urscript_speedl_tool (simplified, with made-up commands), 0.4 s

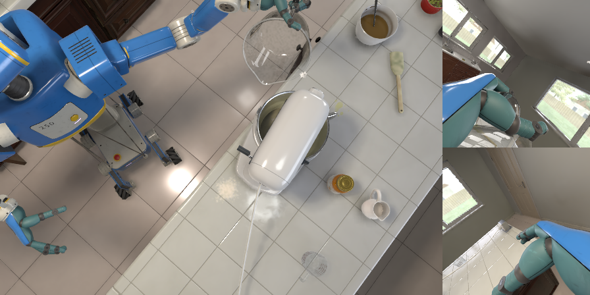R -459 902 -91, 92 40 4, -5 21 -98, 96, tips 15 -12 123, 21 106 124, 4 106 125. L 224 727 458, 67 5 -74, -73 20 -65, 23, tips 37 0 122, 17 -36 63, 6 -40 63. Base. Camera 1229, 0 99 16, 100 0 0

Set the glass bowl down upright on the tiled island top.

right: speedl(in_tool([0.000, 0.000, 0.000, 0.00, 0.00, 0.00]), a=5)
right: rq_move(0)
right: set_thumb([0.000, 0.000, 0.000])
right: set_index([0.000, 0.000, 0.000])
right: set_middle([0.000, 0.000, 0.000])
left: speedl(in_tool([0.002, 0.106, 0.016, -0.23, 0.31, -0.63]), a=5)
left: rq_move(181)
left: set_thumb([0.001, 0.003, -0.002])
left: set_index([0.000, 0.000, 0.000])
left: set_middle([-0.002, -0.001, 0.001])
set_base([0.000, 0.000, 0.000])
